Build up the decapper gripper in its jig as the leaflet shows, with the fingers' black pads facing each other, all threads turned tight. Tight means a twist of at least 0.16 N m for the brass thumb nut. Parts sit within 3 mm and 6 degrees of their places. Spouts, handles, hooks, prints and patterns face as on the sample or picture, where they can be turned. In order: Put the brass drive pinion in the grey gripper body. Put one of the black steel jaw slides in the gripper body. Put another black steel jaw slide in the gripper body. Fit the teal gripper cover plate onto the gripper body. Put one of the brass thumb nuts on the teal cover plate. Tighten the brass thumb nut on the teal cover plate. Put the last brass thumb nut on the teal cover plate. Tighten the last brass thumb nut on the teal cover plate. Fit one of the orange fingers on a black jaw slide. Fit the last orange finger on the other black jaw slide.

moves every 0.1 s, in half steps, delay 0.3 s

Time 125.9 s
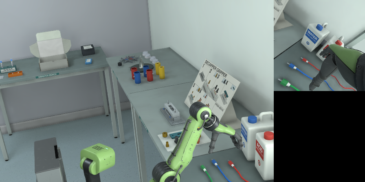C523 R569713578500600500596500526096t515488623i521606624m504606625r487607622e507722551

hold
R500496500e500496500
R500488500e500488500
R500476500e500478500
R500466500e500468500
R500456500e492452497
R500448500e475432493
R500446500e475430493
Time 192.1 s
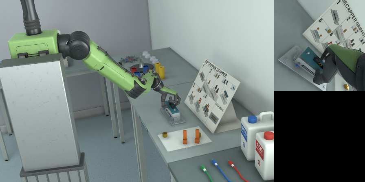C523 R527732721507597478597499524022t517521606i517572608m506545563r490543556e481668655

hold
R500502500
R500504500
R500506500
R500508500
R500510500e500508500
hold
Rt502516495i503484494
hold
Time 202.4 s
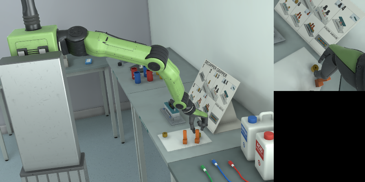C523 R554734656499600497588502548019t515523624i515570625m506543574r490540566e509623616

hold
R500514500503498500500
R500528500506498497500t500505500i500495500
R499530499t500506500
R499522499503500497500i500495500
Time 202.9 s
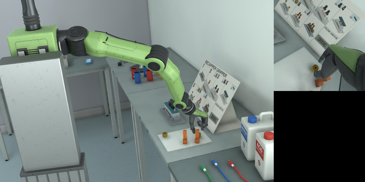C523 R554734656499600497588502548021t515522625i515571625m506543574r490540566e509623616

R499512501t500505500i500494500
Rt500505500i500495500
Rt500500499
R500500500t501505499i501495499m500500499
Rt501509497i501491497m500500497r500500497
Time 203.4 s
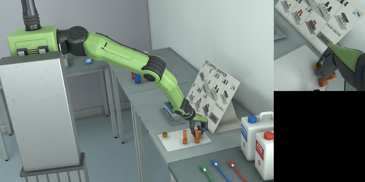C523 R554740656500600501587499549012t515527625i515566626m506543574r490540566e504632612

Rt501510498
Rt501511498i501491498m500500497r500500497
Ri501491498m500500497r500500497
R500498500t501510498m500500497r500500497
R500490500m500500497r500500497e499490499
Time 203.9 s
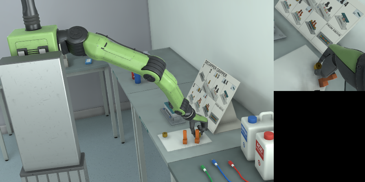C523 R554740656500600501587499549010t515528624i515564625m506544572r490540564e504633612

R500474500e499474499
R497460500m500500497r500501497e500460500
R497458500e499460499
R499468499m500500497e499470499
Rm500500497r500501499
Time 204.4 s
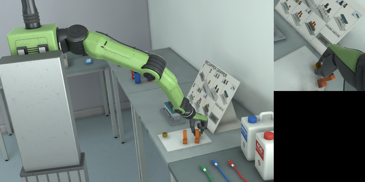C523 R554737657500600501587499549010t515529625i515564626m507544568r490540559e504630612

R500498500
hold
Rm500501499r499501499
hold
R497496503
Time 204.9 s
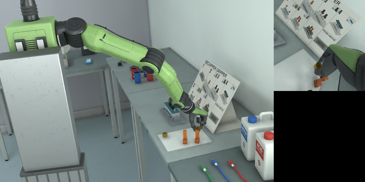C523 R554731656500600501587499549010t515529625i515564626m507544563r490542557e504624612

R489494518501504499500
R477490537504510496500
R463484557507516493500
R451476574509522489500
R447474579509524486500
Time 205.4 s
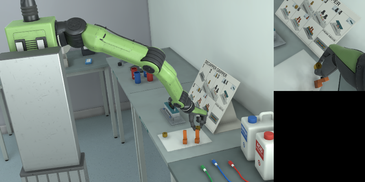C523 R553730658501600501588499548011t515529625i515564626m507545562r489543556e505623612

R447474579508524485500
R447476579504526486500
R447476579501528489500
R447474585496530493500
R447472588493530498500
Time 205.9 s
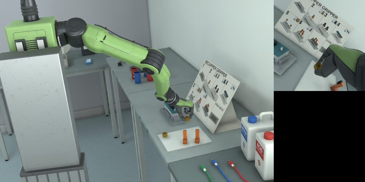C523 R541725677512599508595486529011t515529625i515564626m507545562r489543556e504627615

R447470588494530505500
R448470589497530511500
R449472586499528514500
R453474580501526516500
R463478563502520514500
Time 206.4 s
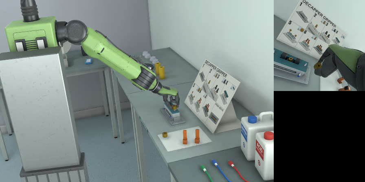C523 R527718700518598500598482503011t515529625i515564626m507545562r489543556e492649629

R473484545504514510500
R487492522
R497496505501502501500
hold
hold
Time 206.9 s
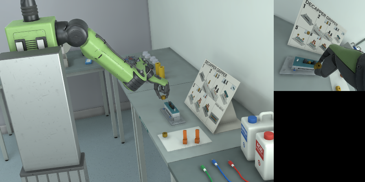C523 R515712719505600498598495482011t515529625i515564626m507545562r489543556e481657650

B501500499
B509500496
B524500489
R500502503 B539500485
B548500484
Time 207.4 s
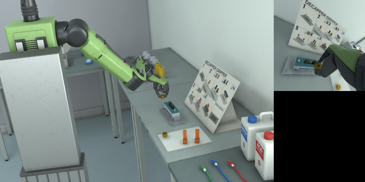C523 R515711720504600499598496480011t515529625i515564626m507545562r489543556e481657651

B549500483
Rt500509497i502490497 B543500484
B529500488
B512500494
hold
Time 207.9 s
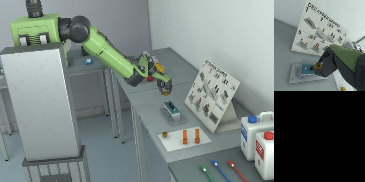C523 R521712732504600498597496474011t515529625i515564626m507545562r489543556e482657665

hold
hold
hold
hold
hold
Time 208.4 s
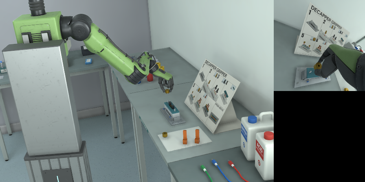C523 R523711736504600498596496472011t515528624i516563626m507545562r489543556e483657671

hold
hold
hold
R500520503501500501500
R500540503503500506500
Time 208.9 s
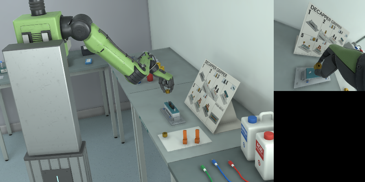C523 R523711736504600498596496472011t515528624i516563626m507545562r489543556e483657670

R499546501503500506500
R499540501503500506500
R499524501
hold
hold
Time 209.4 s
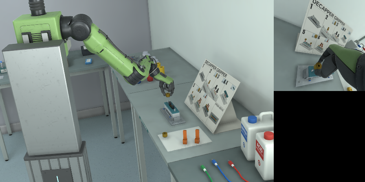C523 R523718736501600500596499472011t515528624i516563626m507545562r489543556e481658671

hold
hold
hold
hold
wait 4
R500502500t502510498
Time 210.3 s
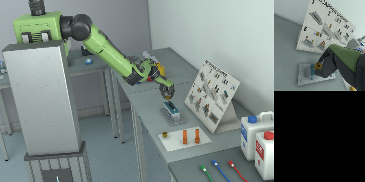C523 R523721736500600500596500472011t515528624i516563626m507545562r489543556e480659672

R500506500e500506497
R497508500e500510497
R499506499e500510497
R500506500e501508499
R500508500e500510500
R499508501e500510500
R499506501e500508500
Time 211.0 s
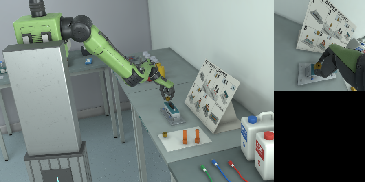C523 R523723736500600500596500472011t516528624i516563626m507545562r489543556e480660672

R499504501e501506499
R500504500
hold
hold
hold
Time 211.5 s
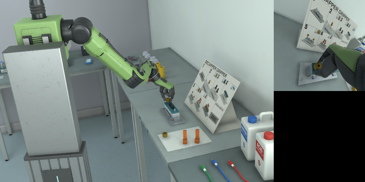C523 R523725736500600500596500472011t516528624i516563626m507545562r489543556e480662672

R500500500t500506499i500495499
R500496500t500501500i500499500
Rt500499500i500501500
Rt500498500i500502500
Rt500497500i500503500
Rt500494500i500506500m500499502r500499502
R500500500500500500500t500491500i500510500m500499506r500499505
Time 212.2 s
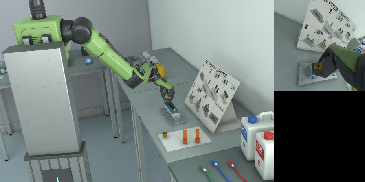C523 R523725736500600500596500472013t515527625i515565626m507545562r489543556e480662672

Rt500493500m500499508
Rm500499507r501499506
Rm500500506r501499505
Rr501499504
R491496502
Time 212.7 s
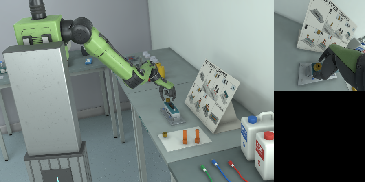C523 R523725736500600500596500472026t515518625i515575626m507543569r489542561e480662672

R483492508501500501500
R475492499r500500501
R470496487499500501500
R464500487
R456500499500500506500
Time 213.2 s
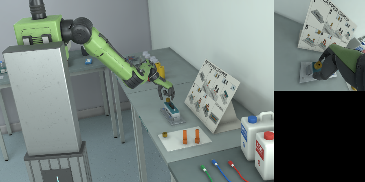C523 R521724737499600501596501472028t515517625i515576626m507544574r490541565e480663672

R461498519503500506500i500495499
R474498537504498507500
R495500539504498504500i501497500
R518502532i501500500
R534500517501500499500i500501500
